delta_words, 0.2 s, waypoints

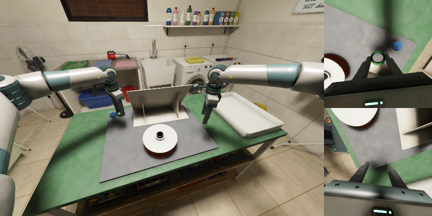R 249 439 477, 0 100 0, 21 0 98, 70. L -273 461 551, 0 100 1, -72 -1 69, 55. Base. Camera 599, 0 61 79, 100 0 0

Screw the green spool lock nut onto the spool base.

R right 0 tipaway 0 L right 35 up 5 near 37 tipnear 1 ccw 25 close 10 B500500500
